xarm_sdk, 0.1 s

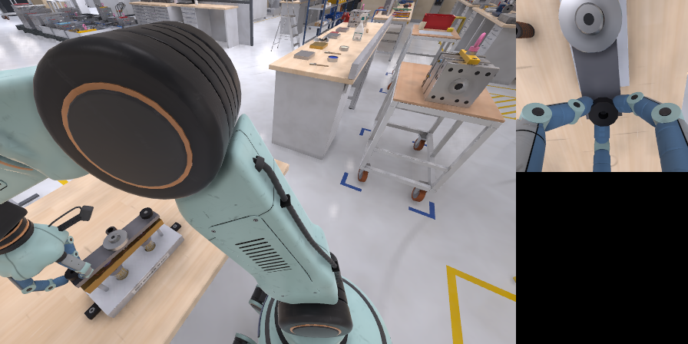R 430 155 1021, 0 0 -100, -72 69 0, 23, tips 0 -19 145, 19 10 145, -16 9 145. Base. Head -66 45. Camera 9 135 1467, 29 -65 -70, -92 -40 0
arm.set_servo_cartesian([429.8, 155.1, 1021.0, -180.0, 0.2, -133.9])
arm.set_gripper_position(137)
arm.move_thumb(0.0, -18.8, 145.0)
arm.move_index(18.6, 10.5, 145.0)
arm.move_middle(-15.7, 9.0, 144.8)
base.move(0.0, 0.0, 0.0)
head.move(-66.2, 44.5)

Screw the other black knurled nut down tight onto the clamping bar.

arm.set_servo_cartesian([428.0, 154.3, 1019.0, -180.0, 0.2, -163.9])
arm.set_gripper_position(47)
arm.move_thumb(0.0, 10.4, 126.5)
arm.move_index(-18.2, -10.6, 115.2)
arm.move_middle(18.5, -10.7, 116.8)
base.move(-0.1, 0.0, 0.0)
